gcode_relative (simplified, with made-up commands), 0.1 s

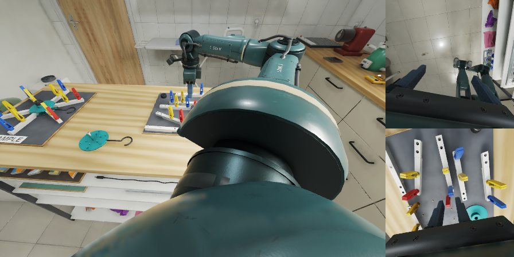R 323 -594 106, 1 -1 -100, 36 -93 1, 27. L 293 320 165, 0 0 -100, 0 -100 0, 110. Base. Head -65 45. Camera 65 -73 456, 30 -64 -70, -90 -43 0

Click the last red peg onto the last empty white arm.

T1 G91 G1 X-5.1 Y0.1 Z-6.1 A0.2 B0.1 C0.1 S27.1
